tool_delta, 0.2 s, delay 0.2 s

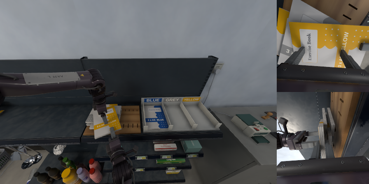R -150 487 304, -41 0 91, 0 100 0, 12. L -215 469 398, 0 100 0, 38 0 -93, 100. Base. Camera 1595, 0 58 82, 100 0 0

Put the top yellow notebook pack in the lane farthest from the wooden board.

R501499500500500500489 L500498483500500501500 B500500500
